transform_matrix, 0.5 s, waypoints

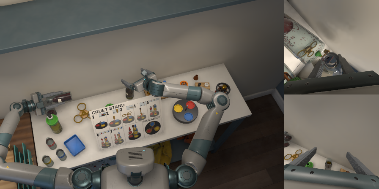R 675 -17 292, 69 44 -58, 53 -85 0, 128. L 609 414 177, 44 -84 -31, 70 11 70, 55. Base. Camera -225 43 1678, 49 -7 -87, -6 -100 4
right matrix: 0.490 0.534 0.689 0.675 0.307 -0.846 0.437 -0.017 0.816 -0.003 -0.578 0.292; gripper: 0.128
left matrix: 0.557 0.704 0.441 0.609 0.528 0.110 -0.842 0.414 -0.641 0.702 -0.311 0.177; gripper: 0.055
base: 0.000 0.000 0.000

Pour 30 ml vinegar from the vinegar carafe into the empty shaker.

right matrix: 0.490 0.534 0.690 0.675 0.307 -0.846 0.437 -0.018 0.816 -0.002 -0.578 0.292
left matrix: 0.563 0.697 0.444 0.609 0.511 0.129 -0.850 0.414 -0.649 0.706 -0.283 0.179; gripper: 0.045
